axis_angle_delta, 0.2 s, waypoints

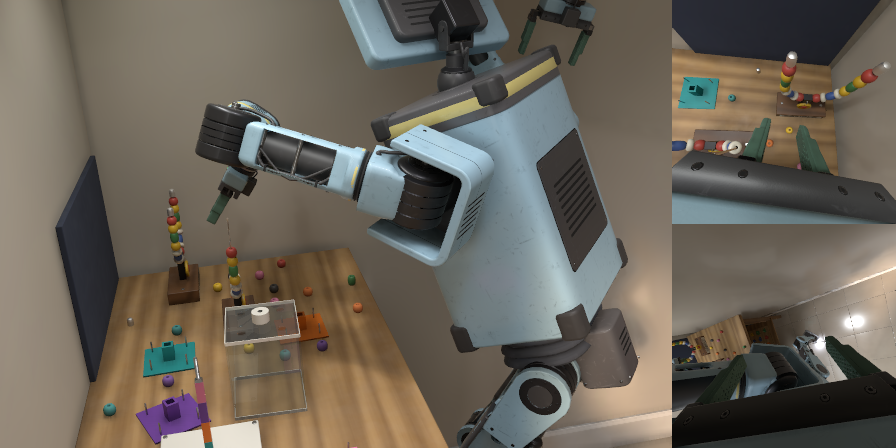R 31 -380 483, 35 -1 -94, -77 -57 -28, 110. L 600 137 206, 47 32 -83, 54 -84 -2, 37. Base. Camera -442 1252 765, 51 -78 -37, -85 -52 -6

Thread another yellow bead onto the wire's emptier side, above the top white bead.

right position: 0.0 0.0 0.0
left position: 1.6 -0.8 -4.5; rotation: 0.16 -0.23 0.96 6.5
base: 0.0 0.0 0.0
